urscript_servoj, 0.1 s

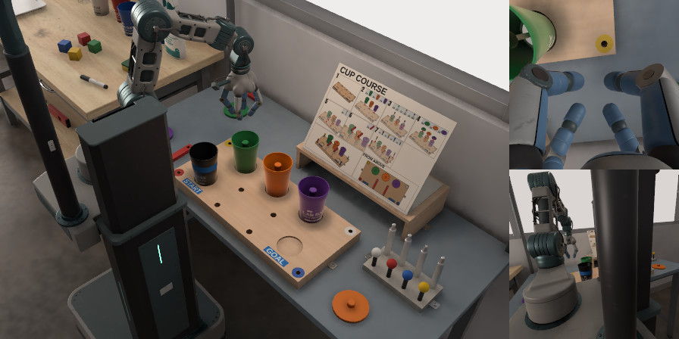R joints 85 23 8 114 1 58 -57, -29 -483 139, 0 1 -100, 63 -78 -1, 40, tips 0 -29 157, 29 0 157, 0 29 157, -29 0 157. Torso joints 595. Base. Camera -1179 443 1226, 56 -48 -68, -65 -76 0
servoj([1.4830, 0.3984, 0.1461, 1.9854, 0.0092, 1.0156, -1.0022])
rq_move(192)
set_thumb([0.000, -0.029, 0.157])
set_index([0.029, 0.000, 0.157])
set_middle([0.000, 0.029, 0.157])
set_ring([-0.029, 0.000, 0.157])
set_torso([0.595])
set_base([0.000, 0.000, 0.0000])

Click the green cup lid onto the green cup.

servoj([1.4114, 0.3668, 0.2498, 1.9368, 0.0017, 0.9552, -0.8938])
set_index([0.030, 0.000, 0.157])
set_middle([0.000, 0.030, 0.157])
